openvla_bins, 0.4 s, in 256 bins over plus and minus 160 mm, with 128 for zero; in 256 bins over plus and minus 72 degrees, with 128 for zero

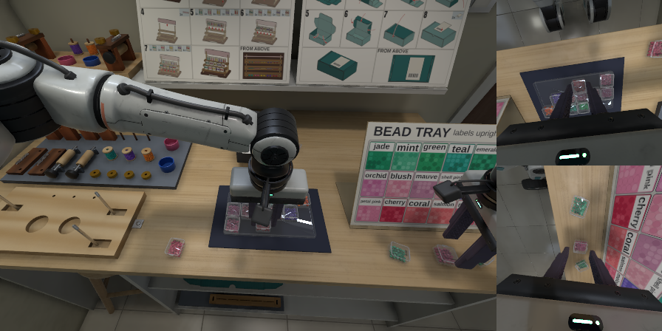R 430 169 432, 24 71 66, 23 -70 67, 51. L 35 124 484, 0 62 78, -100 -3 3, 34. Base. Camera 482, 0 -69 -72

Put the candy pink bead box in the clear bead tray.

129 138 141 128 128 128 101 128 134 133 128 128 128 55 128 128 128
